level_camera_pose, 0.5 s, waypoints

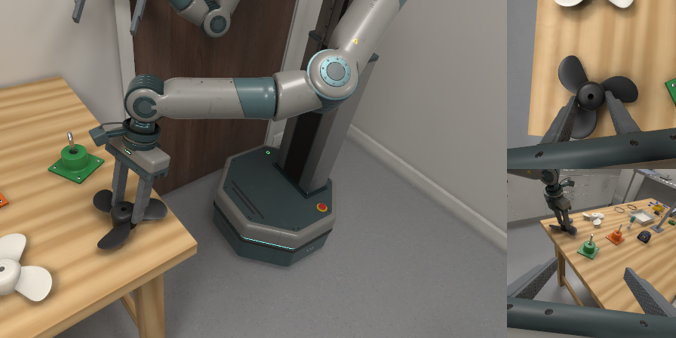R -309 443 933, -7 56 -83, -100 -6 4, 128. L -172 648 515, -16 97 -20, -79 0 61, 53. Camera 684, 10 69 72, 99 -15 0
R423611483493556417400494504128 L457662379484597480421500561053

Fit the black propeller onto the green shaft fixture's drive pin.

L457654379484597480423500564043
